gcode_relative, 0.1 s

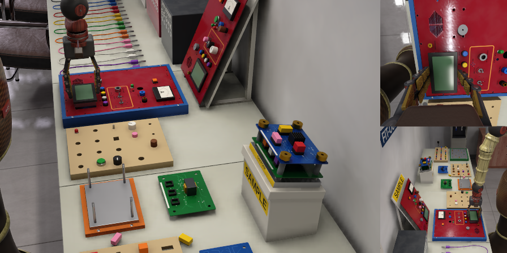R 362 257 896, 0 0 -100, 97 25 0, 73. Base. Camera 736 -1279 1744, -2 84 -54, 100 3 1

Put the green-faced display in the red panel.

G91 G1 X0.0 Y0.0 Z0.0 A0.0 B0.0 C0.0 S63.7
